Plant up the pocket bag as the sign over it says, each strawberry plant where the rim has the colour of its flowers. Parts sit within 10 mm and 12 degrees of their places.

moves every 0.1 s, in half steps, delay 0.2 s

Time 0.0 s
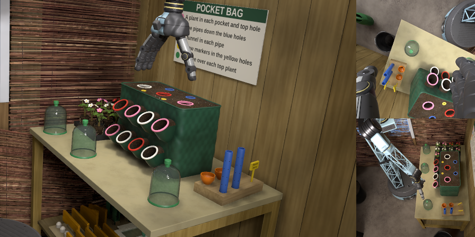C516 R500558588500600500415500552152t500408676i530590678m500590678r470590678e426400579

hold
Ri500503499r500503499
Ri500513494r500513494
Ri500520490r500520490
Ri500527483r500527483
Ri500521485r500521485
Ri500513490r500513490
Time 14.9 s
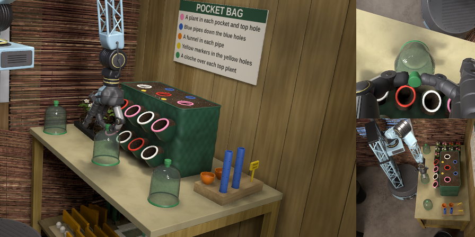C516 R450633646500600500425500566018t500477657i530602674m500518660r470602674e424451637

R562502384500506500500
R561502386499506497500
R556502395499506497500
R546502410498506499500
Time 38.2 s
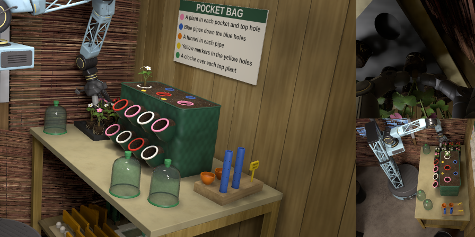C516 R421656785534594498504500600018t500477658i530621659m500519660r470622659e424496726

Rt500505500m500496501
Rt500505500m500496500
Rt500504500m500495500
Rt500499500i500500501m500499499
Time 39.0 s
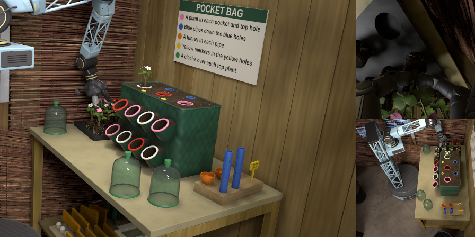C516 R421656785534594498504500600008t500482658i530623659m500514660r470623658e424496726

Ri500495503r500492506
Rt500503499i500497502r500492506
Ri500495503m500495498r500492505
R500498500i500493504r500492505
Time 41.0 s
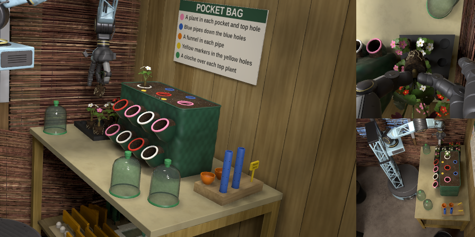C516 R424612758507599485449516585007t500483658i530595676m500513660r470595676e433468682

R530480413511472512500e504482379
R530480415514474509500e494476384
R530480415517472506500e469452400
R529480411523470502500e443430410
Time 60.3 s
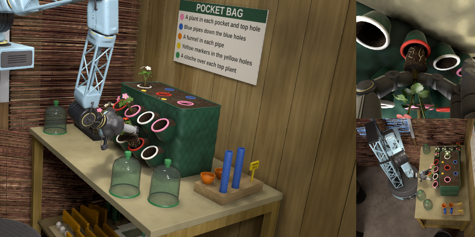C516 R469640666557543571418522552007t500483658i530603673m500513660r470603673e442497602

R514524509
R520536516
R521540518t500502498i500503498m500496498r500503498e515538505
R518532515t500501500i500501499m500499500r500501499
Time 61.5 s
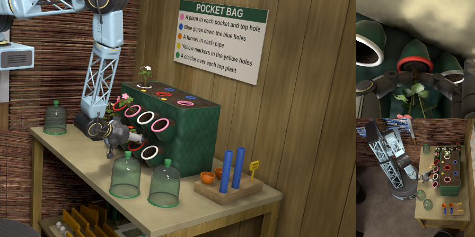C516 R474650670557543571418522552012t500481658i530605673m500516660r470604673e446506604

Ri500512490r500512491
Ri500510492
Rr500511491
Ri500509493r500511491
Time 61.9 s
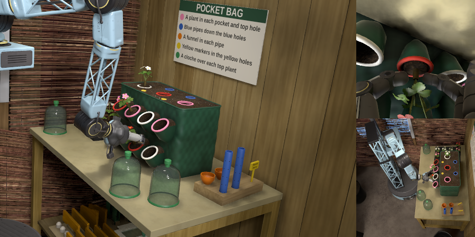C516 R474650670557543571418522552025t500475658i530613667m500523660r470614666e446506604

R496504494
R491510482
R484516467i500502498r500502498
R478516454
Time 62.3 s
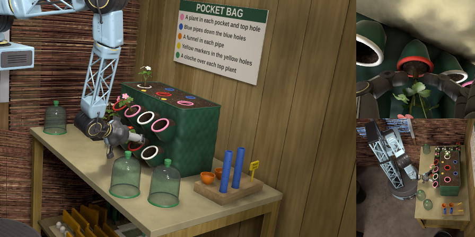C516 R474650670557543571418522552026t500474658i530623659m500524660r470623659e446507604

R471508445499500502500i500502498e484506461
R464490441499502504500i500503497
R460462444500504506500r500503497
R463430449500508513500
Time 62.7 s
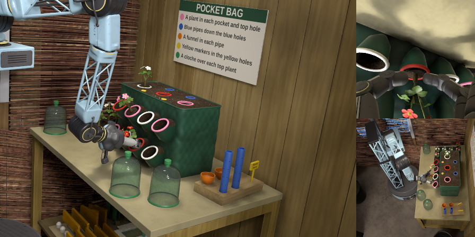C516 R470653661556543571418522552026t500474658i530622659m500524660r470623659e445509599

R472410460498510516500
R483404475496512518500e454370518
R495406490498512518500
R504408499498512518500
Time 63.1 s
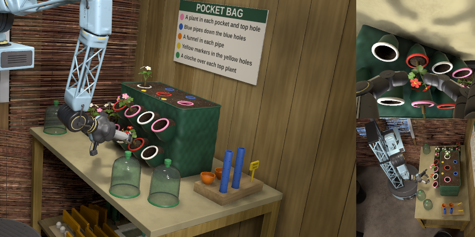C516 R462641650557548567419516557026t500474658i530622659m500524660r470622659e438493595

R508410503497512516500
R510410508497512516500
R512412513497514516500e429388551
R515414518496516518500e419392544
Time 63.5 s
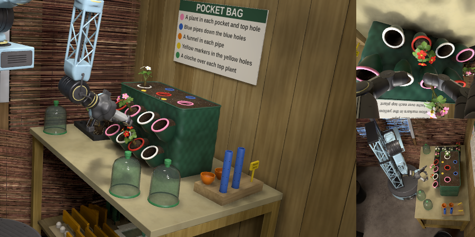C516 R462622649556556561423508563026t500474658i530622659m500524660r470622659e428468604

R517416525496516518500e416398553
R521420543495518520500e420402576
R525426562492522523500e422412589
R521440584492524523500e430426596
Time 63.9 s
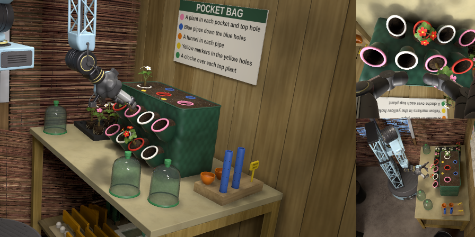C516 R465605652555564553430500571026t500474658i530622659m500524660r470622659e412446614

R512454598492526523500e442444598
R498476603493524521500e460464583
R487490597492522516500e475478565
R478500588493518514500e486488557
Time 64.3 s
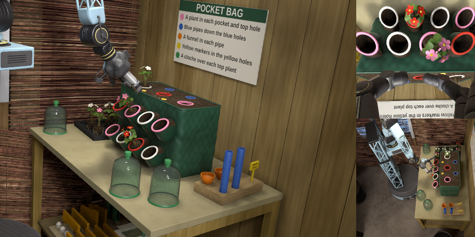C516 R469593667552575541443494582026t500474658i530622659m500524660r470622659e399431633

R474504580495516513500e490492558
R471508577496516511500e495496562
R468514573495516509500e496500566
R463518570495514509500e497502569
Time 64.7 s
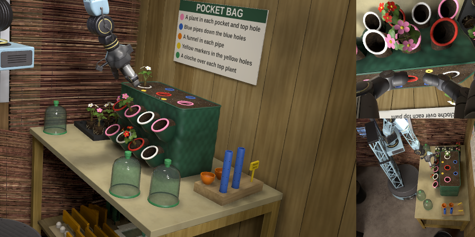C516 R466592685548582531456492590026t500474658i530622659m500524660r470622659e395427646

R457522568497514509500e498506571
R453524566497514509500e499508570
R447528566495514509500e499512570
R443530567495514507500e502514566
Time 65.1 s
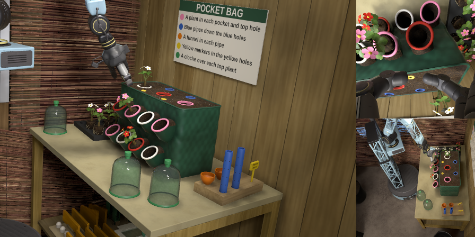C516 R458596700545586523466492594026t500474658i530622659m500524660r470622659e394428660

R436534567495514507500e508518562
R432536567495514507500e517522555
R427538570495514507500e523528550
R422540572497516508500e518530564
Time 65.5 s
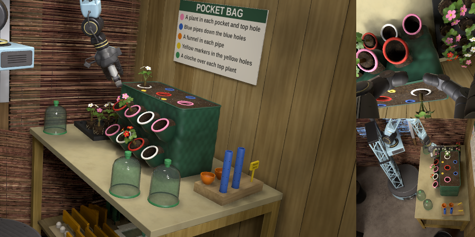C516 R447602714543589516476494597026t500474658i530622659m500524660r470622659e395430674

R417542575497516508500e508534581
R411544579495516507500e499536593
R406546581495516507500e493540597
R406546581495516507500e490544596
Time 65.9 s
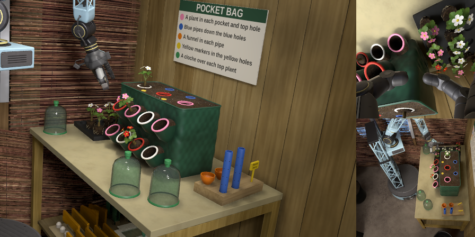C516 R432610728540591510487495599026t500474658i530622659m500524660r470622659e399437687

R406544579495514507500e489546592
R417540573495514507500
R429536562498512506500
R448526545499508504500
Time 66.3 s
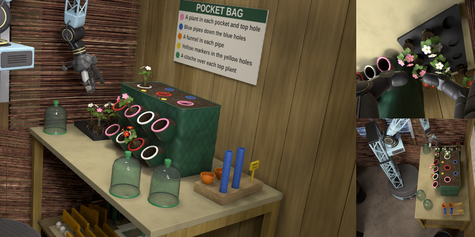C516 R413619745536593502498498600026t500474658i530622659m500524660r470622659e397446707

R466516530499506502500
R484508516
R494502504
hold
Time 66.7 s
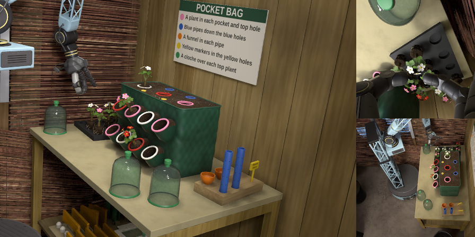C516 R401625755534594498505500600026t500474658i530622659m500524660r470622659e395452718

hold
R500514500
R500530500
R500554500
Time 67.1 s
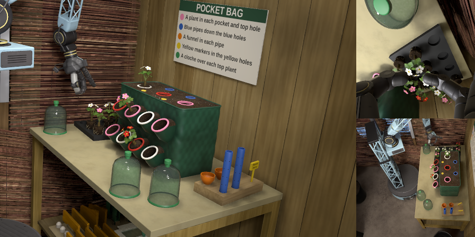C516 R400625756534594498506500600026t500474658i530622659m500524660r470622659e395453719

R502570501e530562540
R500582500e535576544
R503584499e534580542
R507580498e530576536
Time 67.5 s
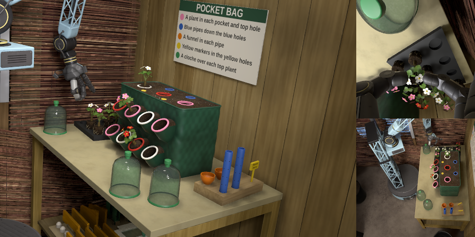C516 R400635756534594498506500600026t500474658i530622659m500524660r470622659e399461725

R518570498e529566525
R534552499e529548508
R547534498t500502500i500502498m500498500r500502498e529530495
R549516498t500502499m500497499e525514488
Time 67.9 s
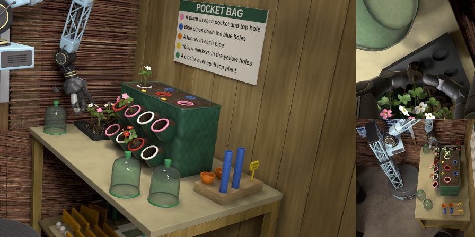C516 R401650756534594497506501600026t500474658i530622659m500524660r470622659e405477732

R541508498t500501500m500498500
R532504499t500503500i500503497m500497500r500503497
R526502499t500501499i500502498m500497499r500503498
Rt500501500i500503497m500499500r500504497
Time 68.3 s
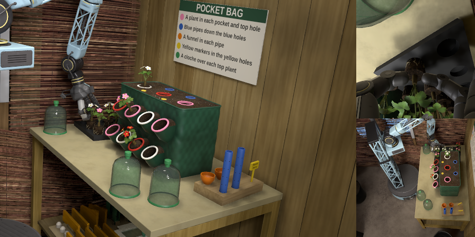C516 R411656755534594498506500600023t500475658i530621660m500522660r470621660e410481731

R504498499t500499500
Rt500501500i500503497m500497499r500500499
Rt500501500i500504496m500499500r500500499
Rt500505500m500496500
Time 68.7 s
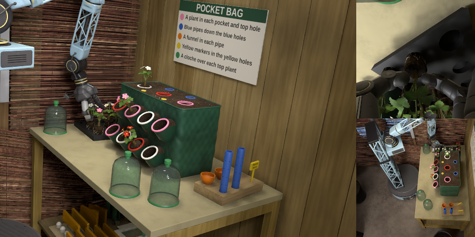C516 R415657755534594498506500600019t500477658i530620661m500520660r470624657e411481730

Rt500505500m500496501
Rt500505500m500496500
Rt500504500m500495500
Rt500499500m500498500
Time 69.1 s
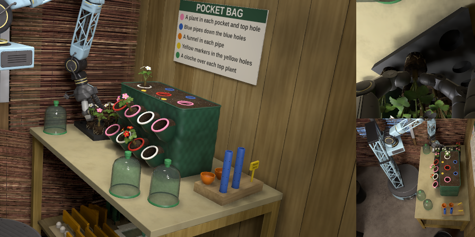C516 R415657755534594498506500600015t500479658i530620661m500517660r470619662e411481730

Rt500500499i500504496m500497498r500505496
Rt500502498i500501499m500495497r500501499
Ri500496503r500496503
Rt500504499i500494505m500495498r500492506
Ri500494504r500493505
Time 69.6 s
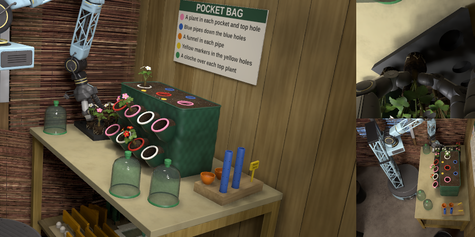C516 R415657755534594498506500600009t500481658i530618662m500514660r470620661e411481730

Ri500496502m500495498r500497502
Ri500497502r500499500
R500492500i500493504m500494497
R500476500
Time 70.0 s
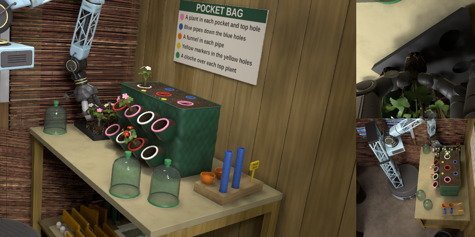C516 R415657755534594498506500600008t500482658i530610669m500513660r470607671e411481730

R499452502501498498500
R497430503501494498500i500495503e474434472
R501408504503486497500e468416457
R510392497504480495500e461400442
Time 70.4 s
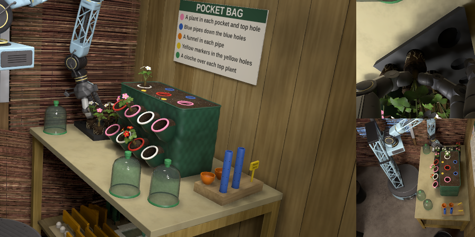C516 R415652755534594498505500600007t500482658i530603672m500513660r470602674e409476728

R520384490505474493500e459394430
R527386482503470492500e458398422
R536392475503468492500e460404414
R544398467503468491500e460412408
